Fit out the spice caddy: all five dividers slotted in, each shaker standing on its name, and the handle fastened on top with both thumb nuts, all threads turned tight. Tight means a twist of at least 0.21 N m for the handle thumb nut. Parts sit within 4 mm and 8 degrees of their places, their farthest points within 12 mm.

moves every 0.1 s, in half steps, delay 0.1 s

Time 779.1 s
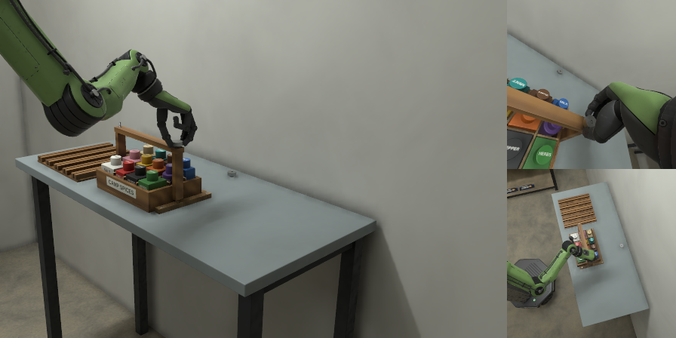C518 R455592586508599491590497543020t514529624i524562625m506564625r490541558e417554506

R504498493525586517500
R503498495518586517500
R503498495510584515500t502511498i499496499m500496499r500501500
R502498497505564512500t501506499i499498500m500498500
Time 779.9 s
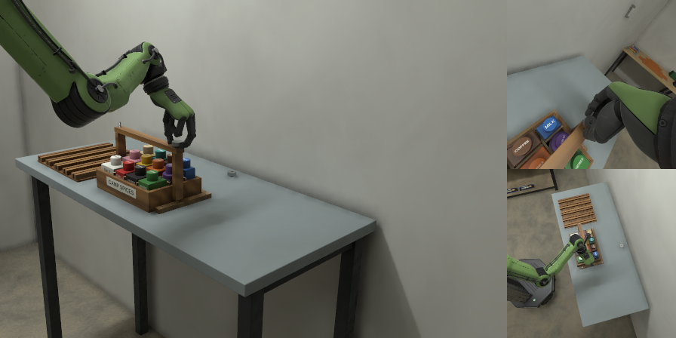C518 R456592585493599512591511461023t513526625i524563625m506565625r490542556e416553518

R497500505486414485500m500503500
R496500507478414482500t500498500
R495500509473414482500i500503500m500501500r500499503
R492500509471416478500t501507500i500495500m500495500r500498510
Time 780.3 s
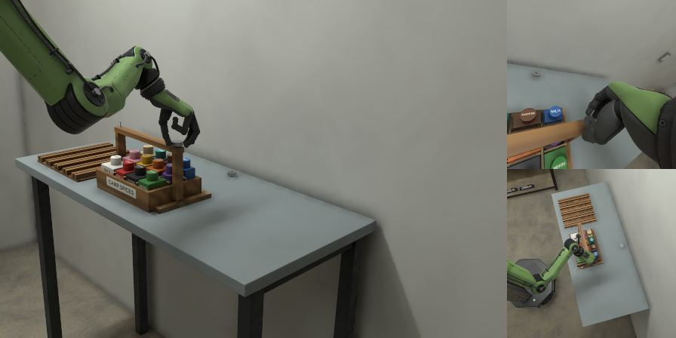C518 R456591585500600499599500516029t514524625i524567625m506568625r490542556e417553509

R490502506470416476500i500495500m500495500
R492502502475436479500
Rt500500499i500496500m500495500
R503500499504514505500t499507498i499498499m500498499
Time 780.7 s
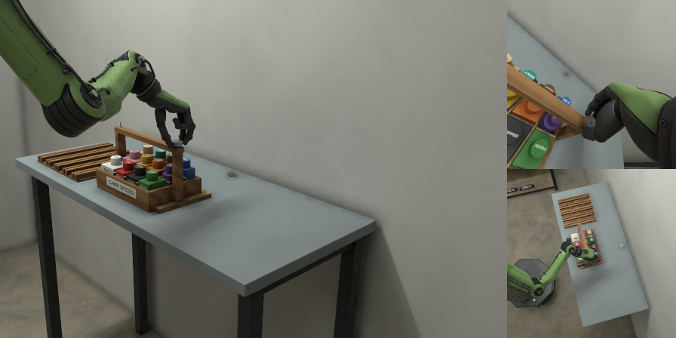C518 R455591586520597485575495566022t516527625i524563625m506565625r490540565e417554503

R505500499519552518500t499513496i499495498m500495497r500500497
R506500497528576523500t500518495i498494498m500494497
R506498494531584523500
R507498492528586519500t503517496r500500497
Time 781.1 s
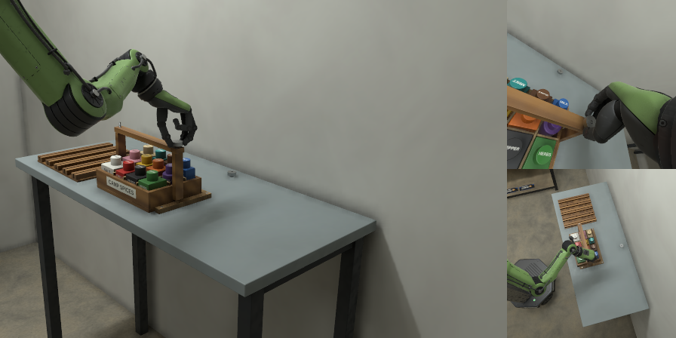C518 R455592586508599491590497543020t514528624i524561625m506564625r490540563e417554506

R505500491525586517500t504516496
R504500493519586516500r500500497
R501500494510586515500
R500500496504566514500t504508498i499497499m500496499
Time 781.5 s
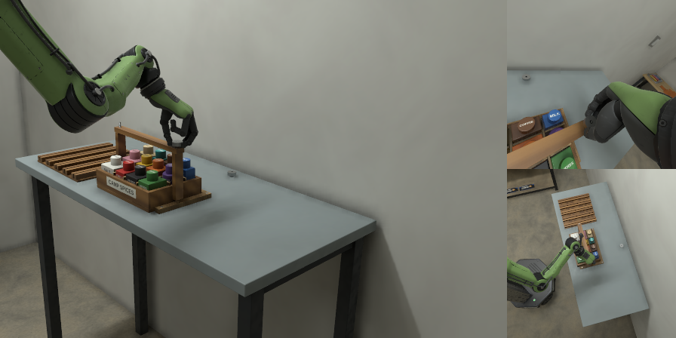C518 R456592585495600508599506484019t512529624i524561625m506564625r490540560e417554513

Rt501500500i500499500m500501500r500500501
R501500498499490497500t502498500i500501500m500502500
R498500499498458492500t502497500i499502500m500504500
R497498501495440488500t502497500i499504500m500505500
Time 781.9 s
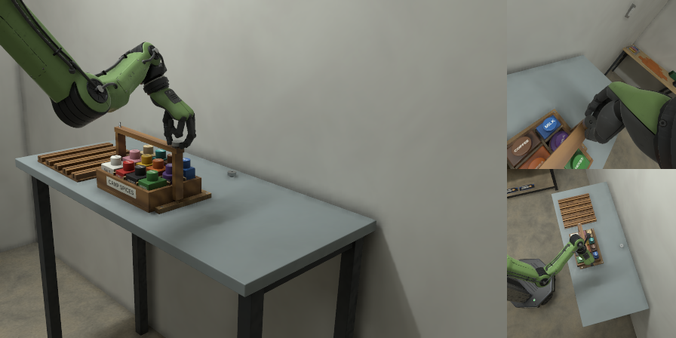C518 R456592585493599511591511460022t510527624i524563625m507565625r490540560e416553518

R497498505491432488500t502496500i500506500r500500502
R498500508486430487500t502498500i500505500r500500503
R496500507482432487500t502499500r500500504
R494500506479432485500r500500503
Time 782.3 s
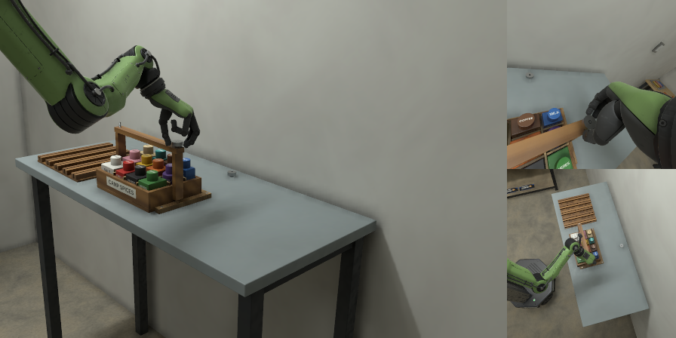C518 R456591585498600503600502504031t513523624i524569625m507570625r490540562e417554510

R494500506477432484500t501500500r500500502
R495500504480448486500
R496500502491472492500r500500501
hold
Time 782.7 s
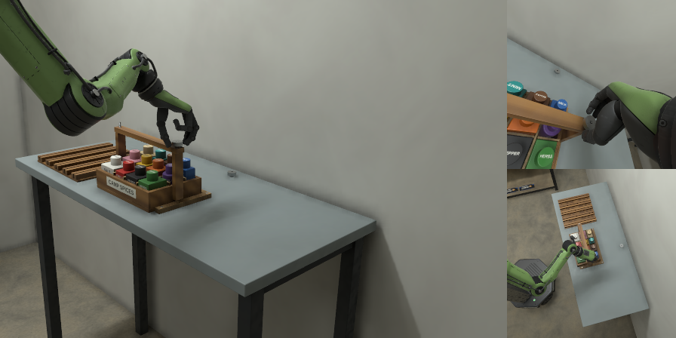C518 R456591586510599489588496547032t514523624i523570625m507570625r490540565e417554506

R500502500500500500500
R500500500
Rt501505500i500495500m500496501
R500498500
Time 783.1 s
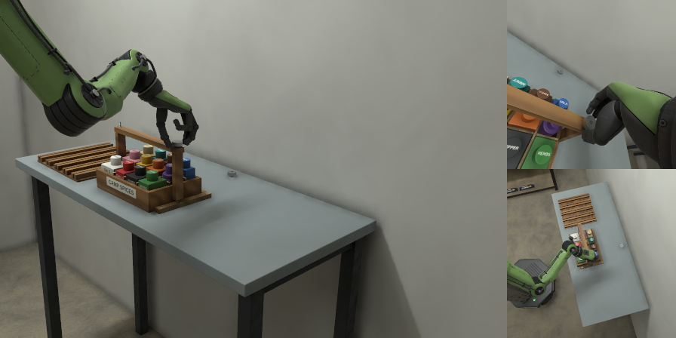C518 R455592586512599488586496551032t514523624i523570625m507570625r490540566e417554505

Ri500495500m500496500
Rt500499500i500494500m500494500
Rt500499500i500495500m500494500
Ri500497500
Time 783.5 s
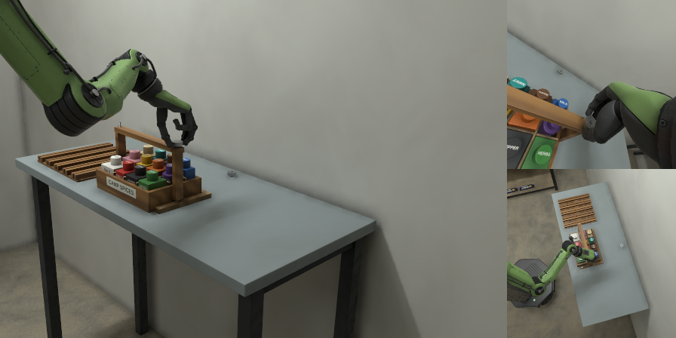C518 R455591586512599488586496550024t515526625i523564626m507565625r490540566e417554505

R500500500t501510498i500496498m500498498
Rt502525492i499490496m499492495r500500498
Rt504538485i497484493m499486492r500500497
R500498500502506501500t505539483i497482493m499484492
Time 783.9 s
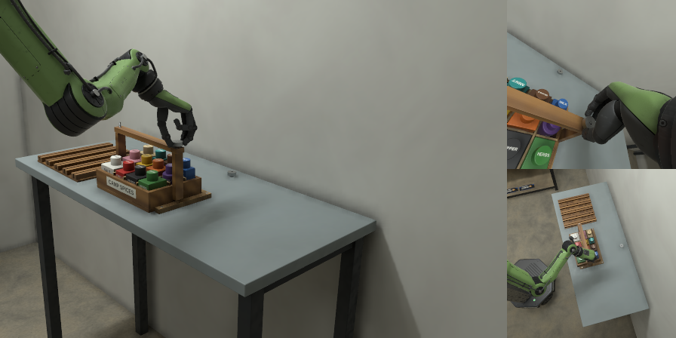C518 R456591586512599488586496550021t515527624i524562625m506562625r490540566e417553505

R502498501507516504500i497481492m499483492r500500497
R503498499509524508500r500500497
R503498499509528508500
R503498499509528508500i495482493r500500497
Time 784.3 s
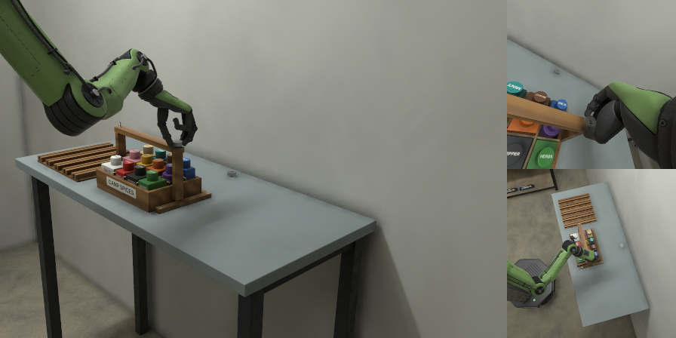C518 R455591586508599491591497542018t513529624i526560625m506562624r490540562e417554506

R503498499510528506500
R504498498510530506500t510537483r500501497
R502498497510530506500
R502498497510528506500t513538483r500501498
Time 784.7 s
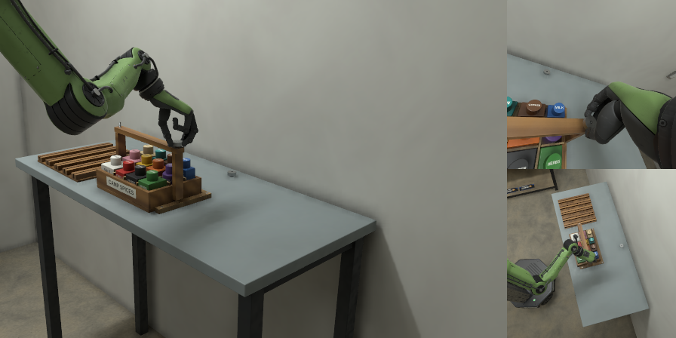C518 R456591586502600497597499523017t509529624i525560625m506562624r490540558e417554508

R502498497509528505500
R502498497508530507500t515538482r500501499
R501498498508530507500
R501498498506530506500
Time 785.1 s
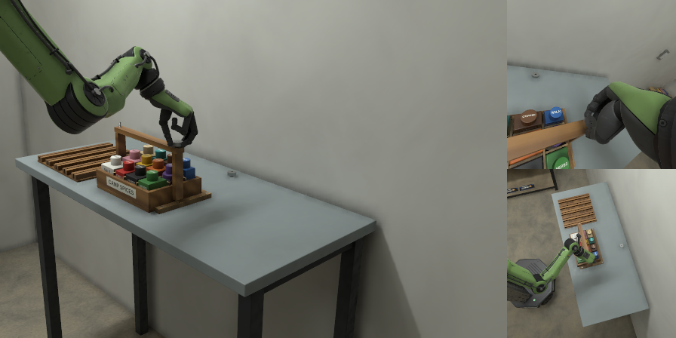C518 R456591585498600504600502503017t509529624i525559625m506562624r490541557e417554510

R501498498506530506500t516538482r500501499
R501498498506530506500
R501498498504530505500t517539482i495482492
R501498498501524505500
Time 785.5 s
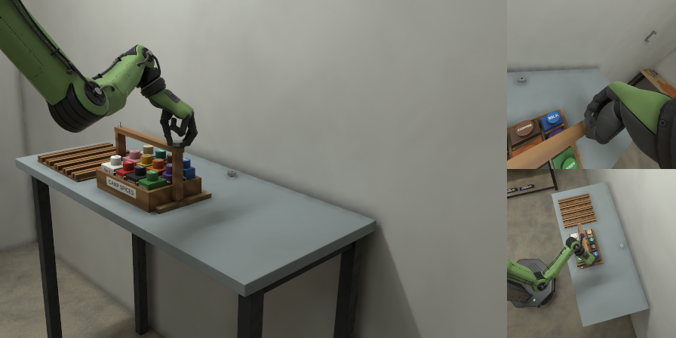C518 R456591585495599509598506484017t509529624i525559625m506562624r490543556e417554513

Rt518539481
R498498499
Rt519540481i498482493
hold
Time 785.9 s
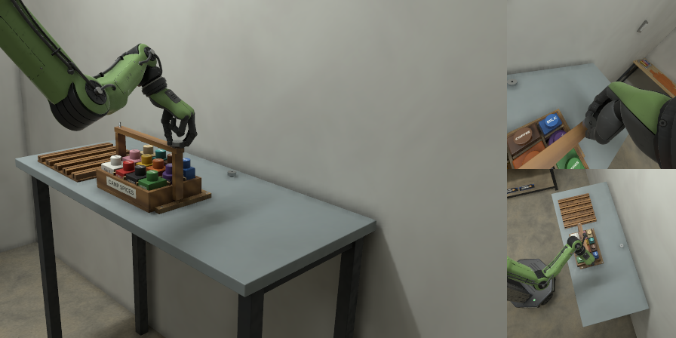C518 R456591585494599510596508474018t509528624i522560625m506561624r490543555e417553515

Rt510522494i499491497m500492497
Rt491499500i500501500m500499500
Rt491497500i499502500m500501500
Rt490497499i499503500m500502500
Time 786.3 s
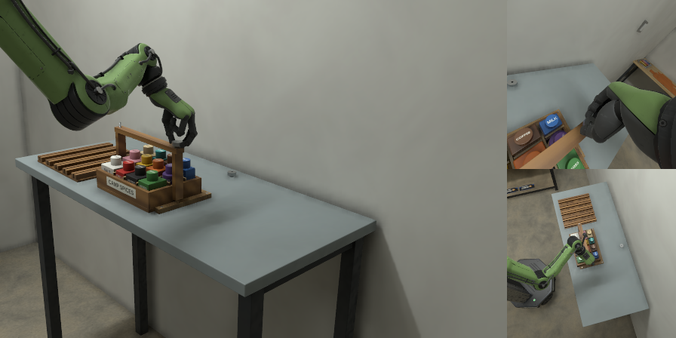C518 R456591585494599510596508474019t519528625i523560625m506562625r490543555e417553515

Rt494497499i499504500m500504500
R498502499500500500500t498494499i500508500m500508500r500499503
Rt502496500i501509500r500498506
Rt504499500i502506500m501503500r500498508
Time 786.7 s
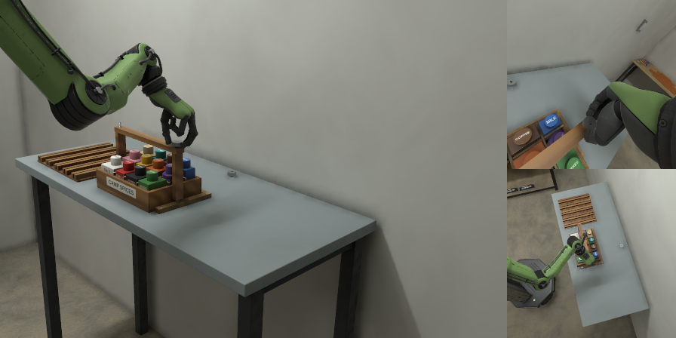C518 R456591585494599510596508473028t510523624i522565625m506567625r490543556e417553515

Rt504502500i502502500r500498506
Rt503503500r500499505
Ri500499500
hold
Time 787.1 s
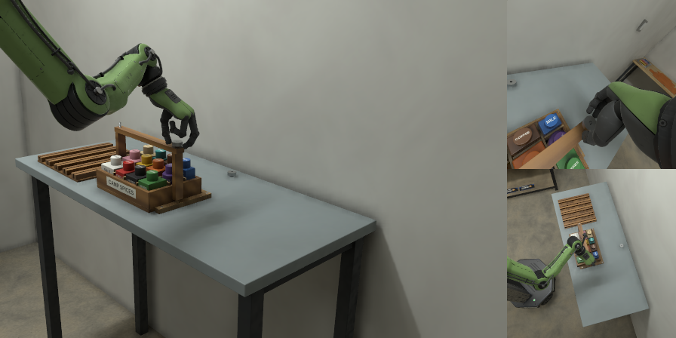C518 R456591585494599510596508473033t514522624i524571625m507570625r490540564e417553515

hold
R499498502496470495500
R498498503490442489500
R496498502483426485500
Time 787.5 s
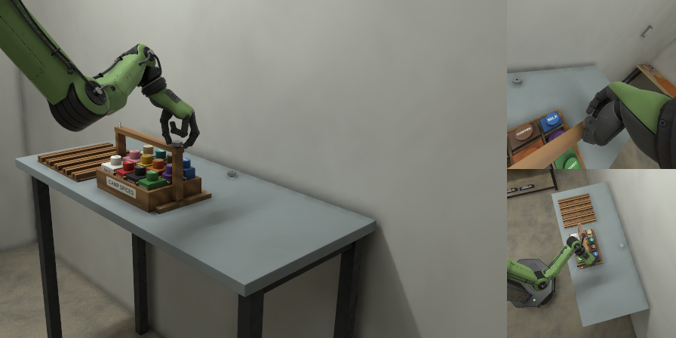C518 R456591585495600507599506486032t515523624i523570625m507570625r490540566e417553514

R495500504479424485500
R494500506475424483500
R495500509475430483500
R497500505484456488500
